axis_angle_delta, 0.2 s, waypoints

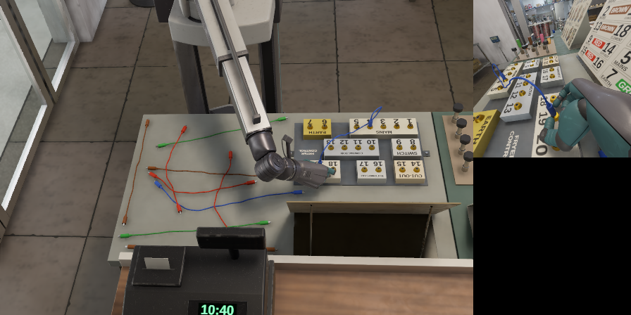R 548 406 36, -72 13 -68, 28 95 -11, 8, tips 17 29 104, 18 67 105, 6 36 86, -9 33 82, -18 32 71. Base. Camera 1724 431 1484, -63 -15 -76, -13 99 -9

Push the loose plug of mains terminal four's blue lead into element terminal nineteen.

position: 0.0 0.0 0.4; rotation: -0.37 -0.93 0.06 4.6; gripper: 0.8; thumb: 0.0 0.0 0.0; index: 0.0 0.0 0.0; middle: 0.0 0.0 0.1; ring: 0.0 -0.2 -0.4; little: 0.0 0.0 0.1
base: 0.0 0.0 0.0
